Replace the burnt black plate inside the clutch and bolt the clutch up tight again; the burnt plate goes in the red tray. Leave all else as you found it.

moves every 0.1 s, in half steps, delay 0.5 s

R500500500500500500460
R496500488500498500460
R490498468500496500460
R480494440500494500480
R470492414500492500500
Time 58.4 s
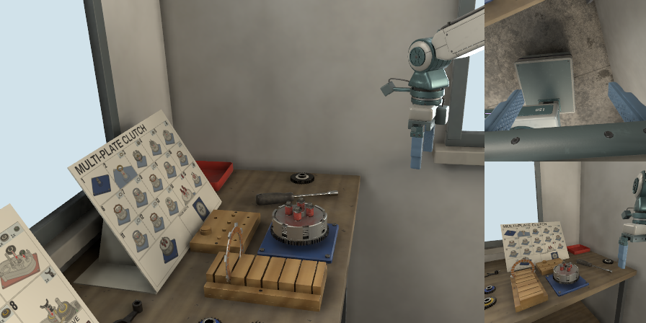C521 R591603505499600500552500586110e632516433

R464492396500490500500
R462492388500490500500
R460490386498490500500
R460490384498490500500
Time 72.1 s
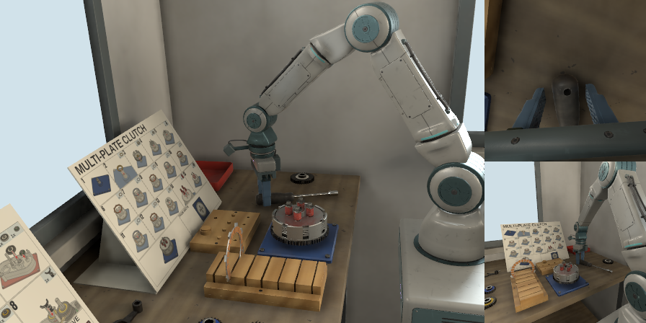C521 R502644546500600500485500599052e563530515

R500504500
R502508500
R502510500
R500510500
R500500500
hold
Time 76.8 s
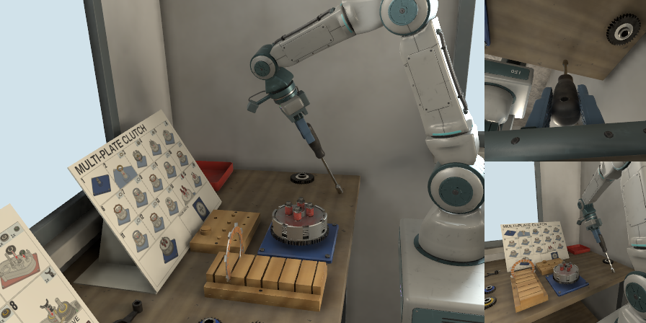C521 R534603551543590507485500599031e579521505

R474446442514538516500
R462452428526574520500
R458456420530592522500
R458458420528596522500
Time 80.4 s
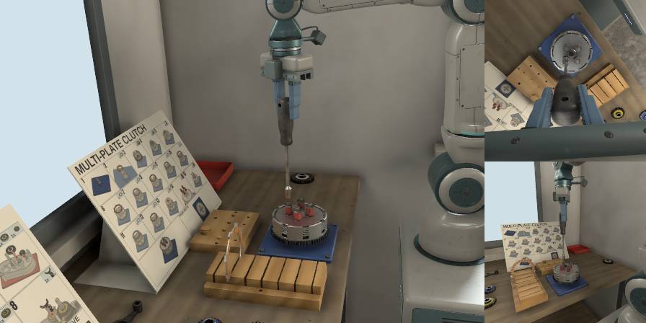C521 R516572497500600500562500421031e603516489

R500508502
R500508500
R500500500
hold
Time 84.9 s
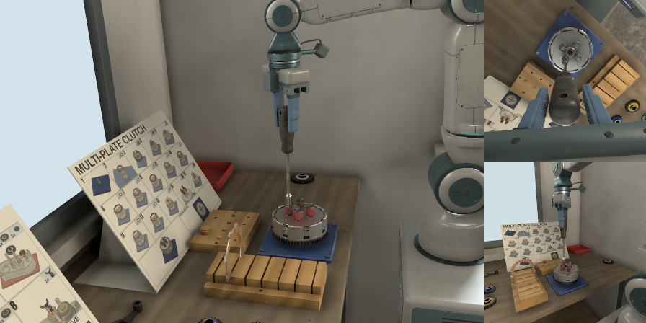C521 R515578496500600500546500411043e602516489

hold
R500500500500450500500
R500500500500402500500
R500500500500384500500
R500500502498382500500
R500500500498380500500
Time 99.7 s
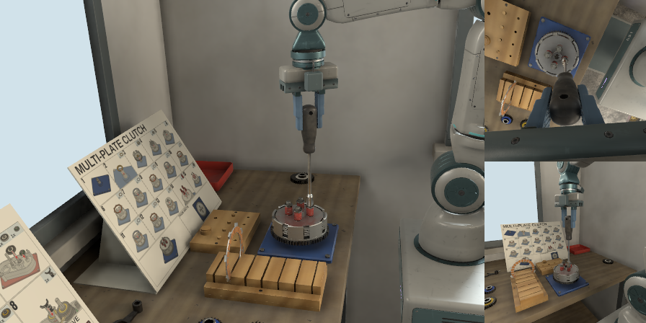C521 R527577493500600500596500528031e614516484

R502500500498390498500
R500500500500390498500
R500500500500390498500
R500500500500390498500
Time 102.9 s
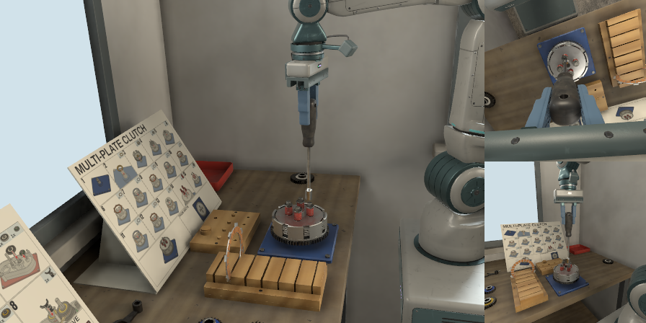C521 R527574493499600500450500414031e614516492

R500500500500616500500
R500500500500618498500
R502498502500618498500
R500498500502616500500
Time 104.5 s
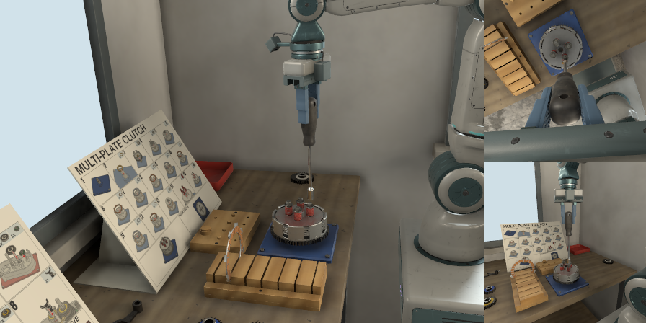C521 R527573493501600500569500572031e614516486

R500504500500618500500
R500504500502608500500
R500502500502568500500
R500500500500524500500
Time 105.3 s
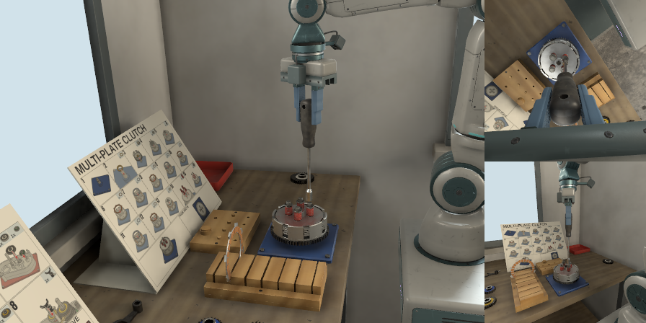C521 R527574493500600500561500421031e614516483

R502502502
R504504502
R502506502
R502508500
R500510500
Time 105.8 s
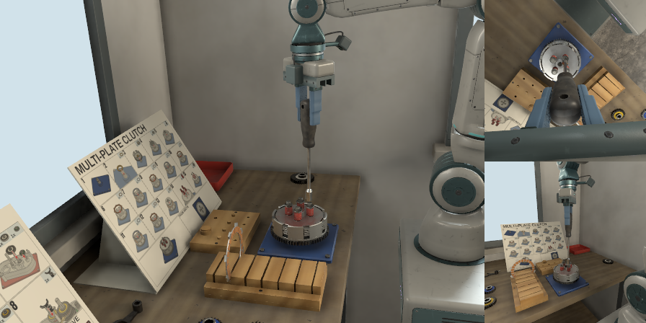C521 R527574493500600500552500414031e614516483

R500510500500494500500
R500506500500452500500
R500502500500408500500
R500500500500388498500
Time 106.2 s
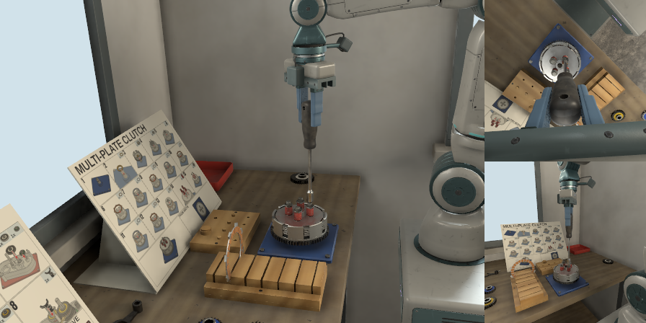C521 R527575493500600500552500415031e614516483

R500500500500384498500
R500500500498384498500
R500500500498384498500
R500500498498384498500
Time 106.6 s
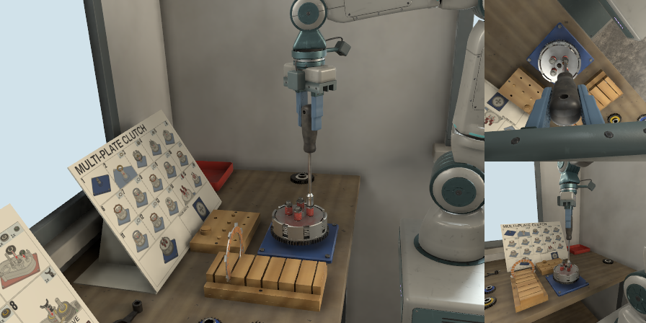C521 R527577493500600500564500423031e614516483

R502500498498384498500
R502500498498384498500
R502500500498384498500
R502500500498382498500
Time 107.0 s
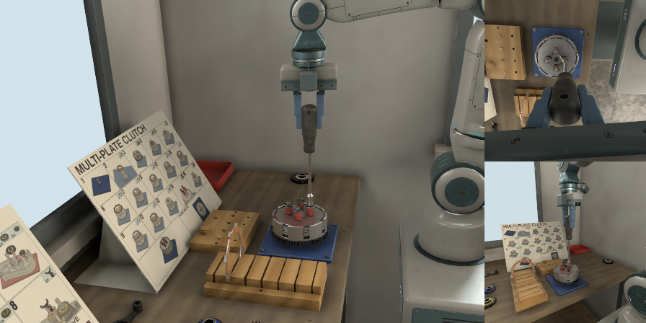C521 R527577493500600500600500497031e614516485

R502500500500382498500
R502500498500384496500
R500500500500384496500
R502500500500384496500
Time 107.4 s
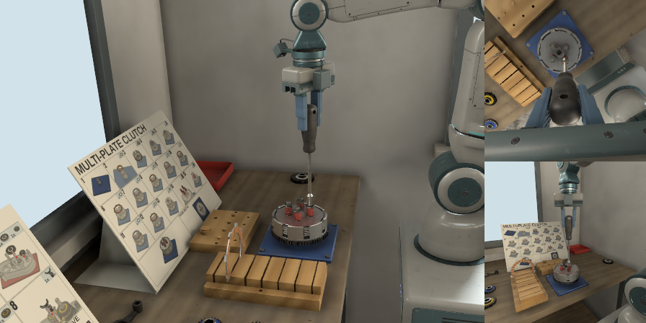C521 R527577493499600500567500574031e614516486

R502500500500384498500
R502500500500384498500
R502500500500384498500
R500500500500384498500
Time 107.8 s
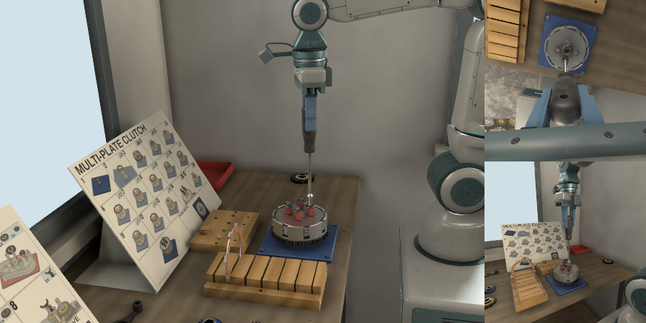C521 R527577493499600500486500599031e615516488

R500500500500382498500
R500500502500382498500
R502500502500384498500
R502500500500384500500
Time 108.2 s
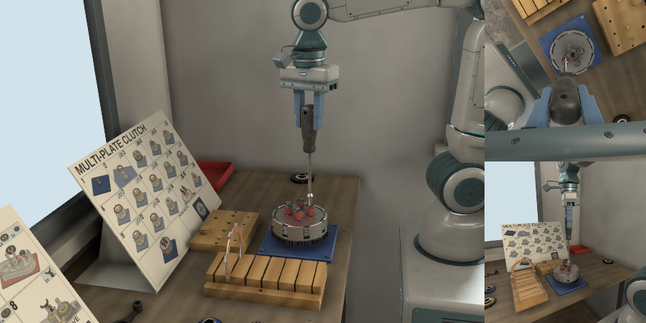C521 R527577493499600500416499554031e615516489

R502500500500392500500
R500500500502432500500
R500500500500474500500
hold
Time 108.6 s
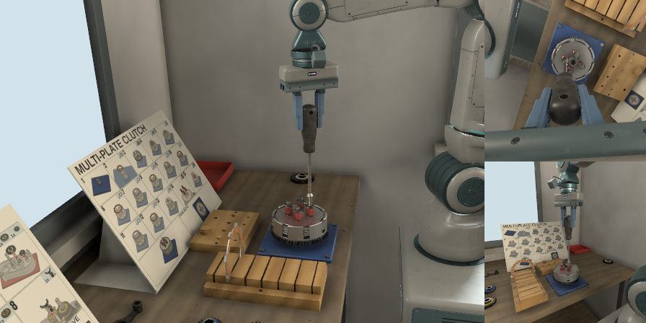C521 R527577493500600499405500470031e614516491

hold
R500500500502508500500
R500498500502514500500
R500494502
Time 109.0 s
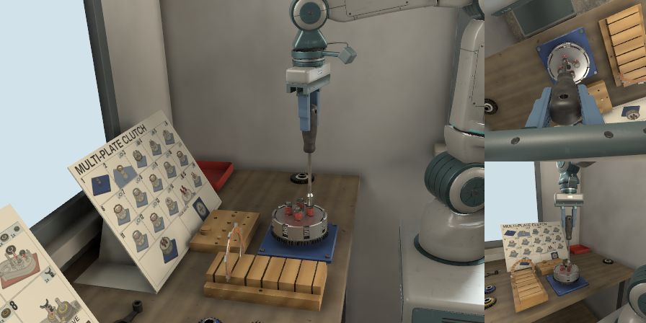C521 R527577493500600500448500414031e615516492

R500490502
R500488502
R500488500
R500486500
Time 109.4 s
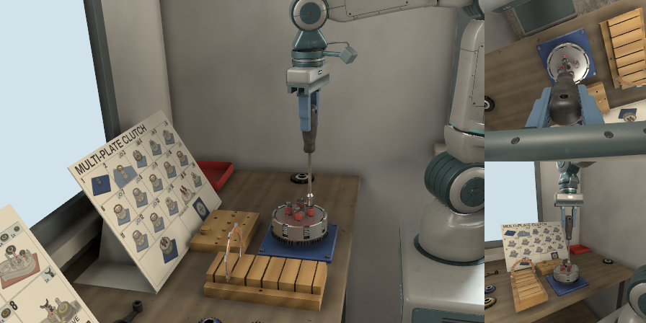C521 R527577493500600500448500414031e615516492

R500488500500508500500
R500492500500546500500
R498498498500588500500
R498500498500608500500
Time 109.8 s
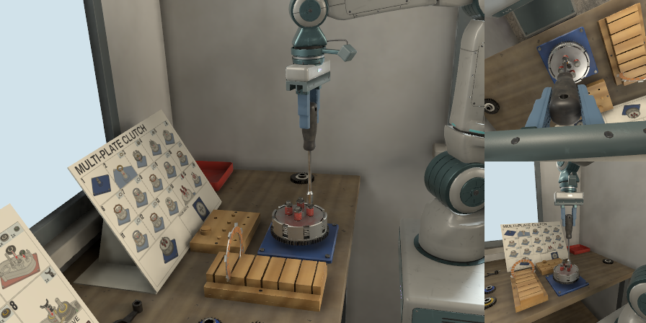C521 R527576493500600500445500417031e615516492

R496500498500610500500
R496498498500610500500
R494498498500610500500
R494500498502612500500
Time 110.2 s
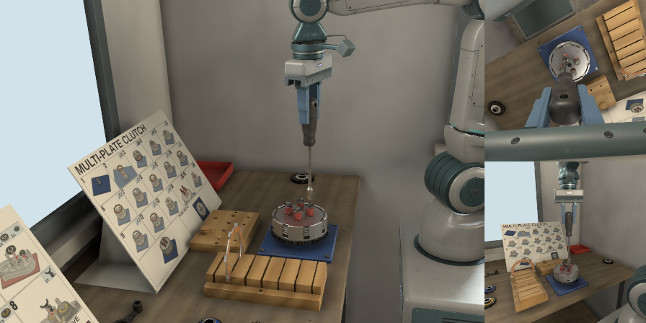C521 R527573493500600500434500425031e615516491

R494500496502612500500
R494500494500610500500
R492498496500610500500
R492500496500612500500
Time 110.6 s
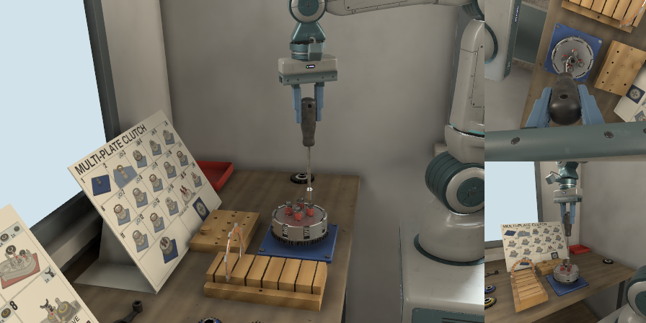C521 R526573493500600500400500497031e614516490

R492500494500612500500
R492500496500610500500
R492498496502610500500
R492498496502612500500
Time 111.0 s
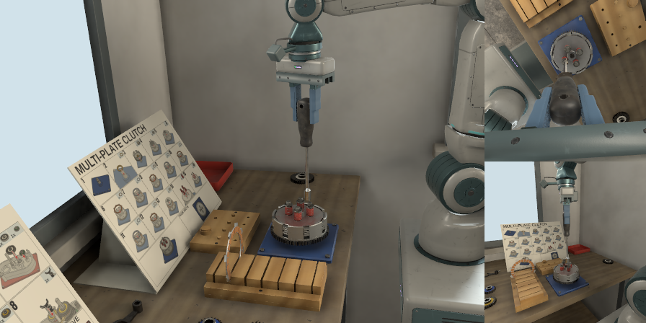C521 R525573492500600500430500571031e612516489

R492500494500612502500
R492500496500610502500
R494500496500610500500
R494498496500612500500
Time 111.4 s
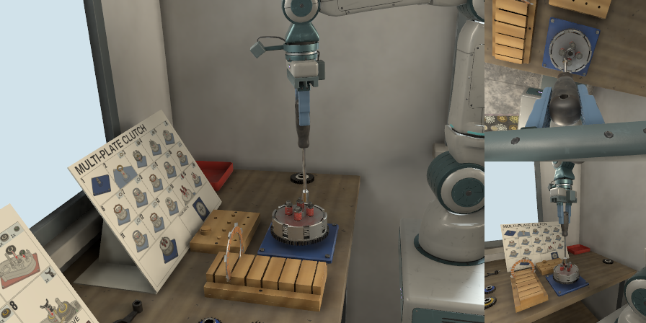C521 R523573491501600500505500600031e610515488

R496498496500612500500
R496500498500610500500
R496500498500610500500
R496502498502612500500
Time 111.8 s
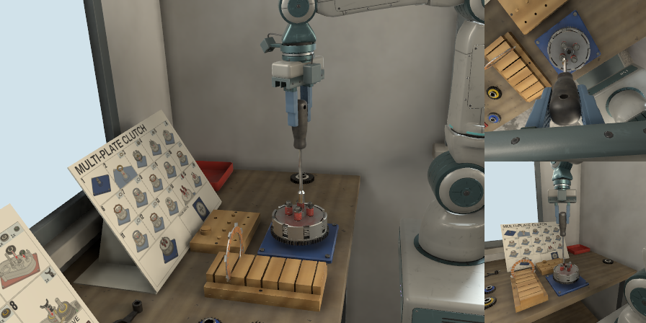C521 R521573490500600500577500563031e609515487

R498504500502612500500
R500504500500610500500
R500504500500604500500
R500502500500566500500
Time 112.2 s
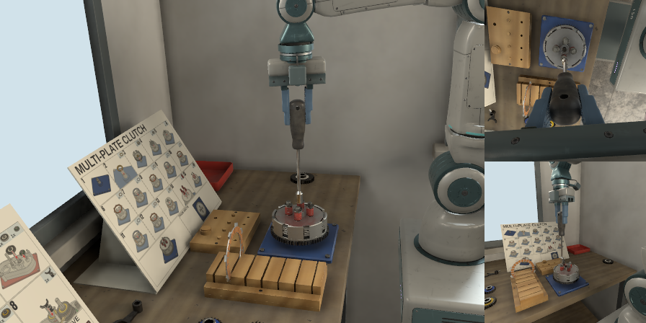C521 R520573489500600500599500486031e608515487

hold
hold
R502500500500500500500
hold
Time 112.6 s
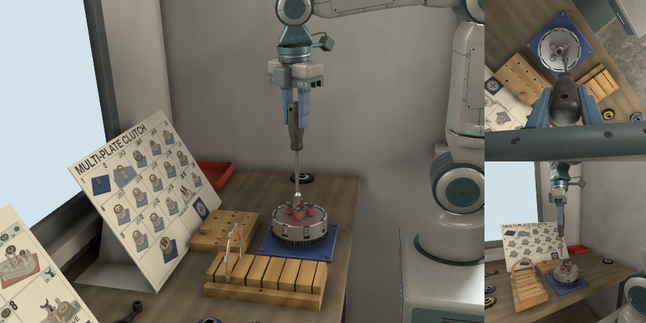C521 R520574489500600500556500417031e607515486

R500502500500504500500
R498504502
R500506502500502500500
R500508500500502500500
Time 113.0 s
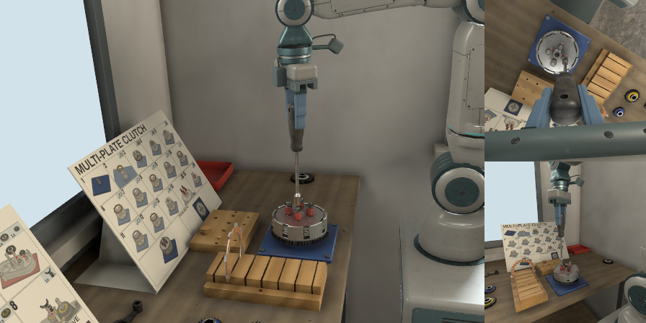C521 R520574489500600500530500405031e607515486

R500510500
R500510500500492500500
R500506500500452500500
R500500500500410500500
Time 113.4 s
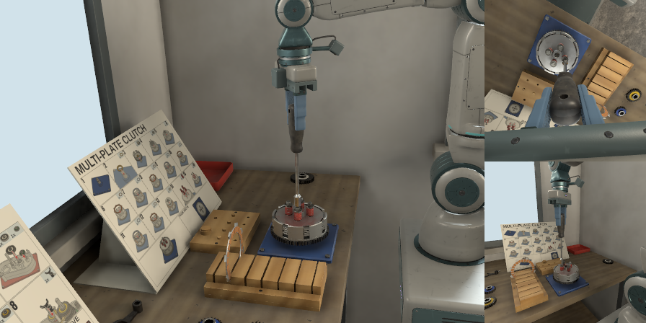C521 R520575489500600500528500404031e607515486

R500500500500390500500
R500500500498386500500
R500500500498384500500
R498500498498384500500
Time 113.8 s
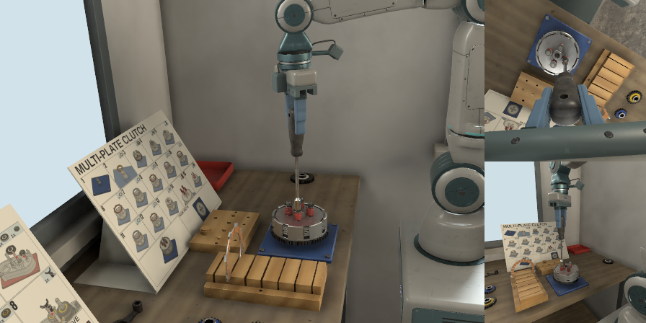C521 R520577489500600500534500406031e607515486

R498500498498386500500
R500500498498386500500
R500500498498384500500
R500500498498384500500
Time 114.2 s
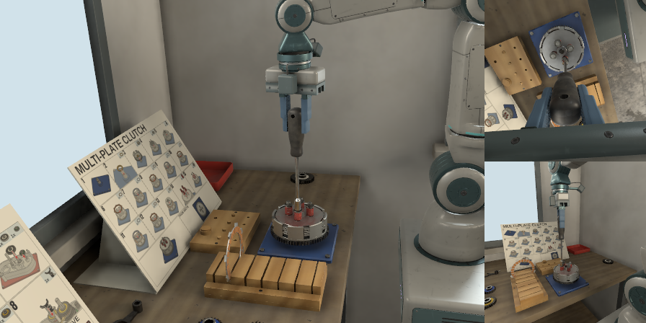C521 R520577489500600500591500459031e607515487

R500500500498386498500
R500500500498386498500
R500500500498386498500
R500500498498386498500
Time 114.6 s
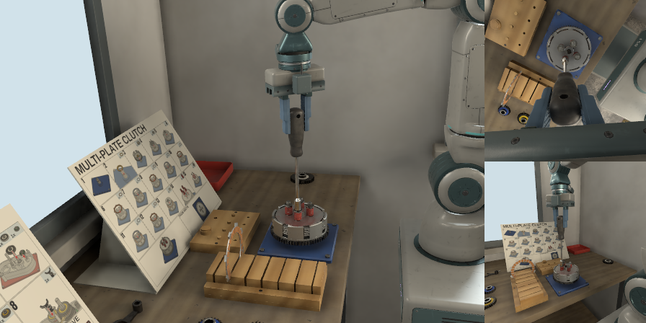C521 R519577489500600501591500541031e607515487

R500500500498386498500
R502500500498386498500
R502500500500386500500
R502500500500386500500
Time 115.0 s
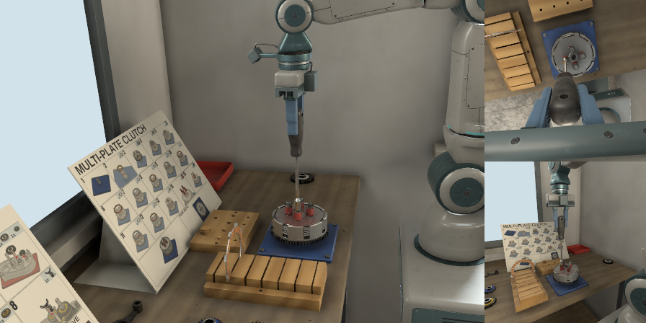C521 R519577489500600500529500596031e607515487

R500500500500386498500
R500500500500386498500
R500500500500388500500
R502500500500388500500
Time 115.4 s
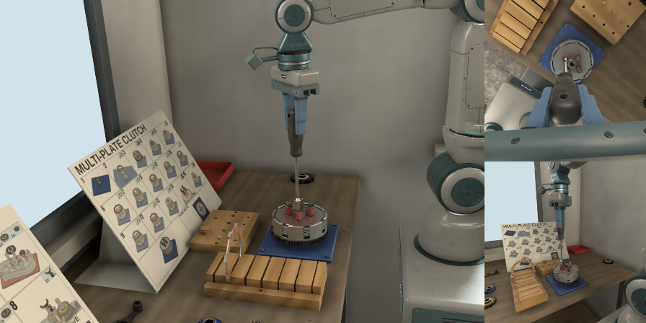C521 R519577489500600500447500585031e607515488

R500500502500386500500
R500500502500386500500
R500500500500386500500
R500500500500394500500
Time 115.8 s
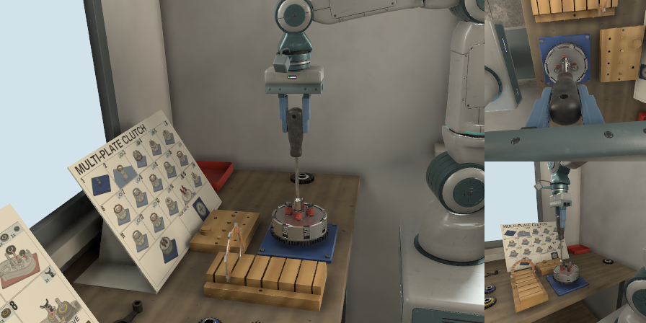C521 R519577488500600500401500517031e607515488

R500500500500434500500
R500500500500476500500
hold
hold
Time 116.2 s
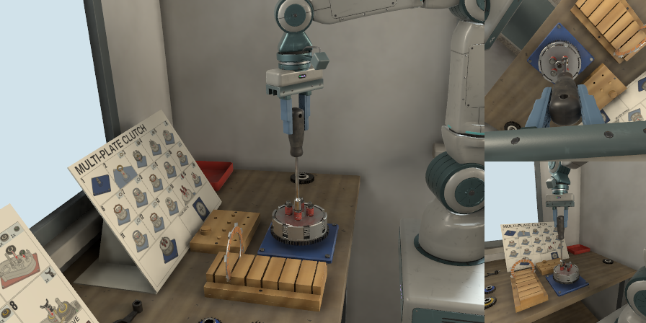C521 R520577488500600500422500437031e607515489

R500500500500508500500
R500498500500512500500
R500494500500510500500
R500490500
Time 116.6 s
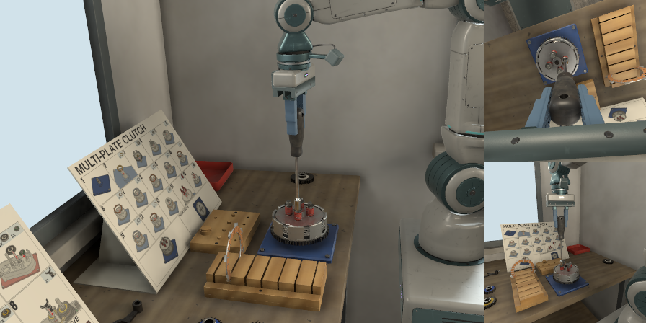C521 R520577488500600500453500412031e607515489

R500486500
R500486502
R500486502
R500488500500508500500
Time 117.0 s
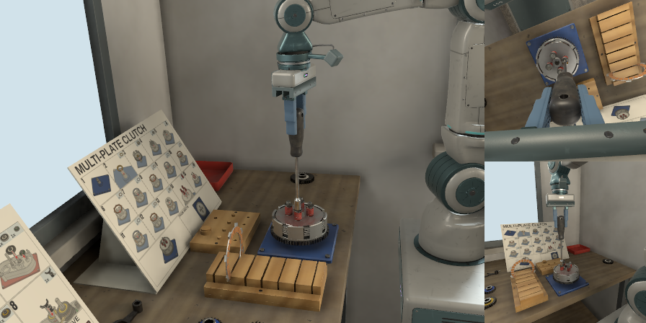C521 R519577488500600500448500414031e607515489

R500492500500548500500
R500498500502592500500
R500500500502612500500
R500500500502616500500
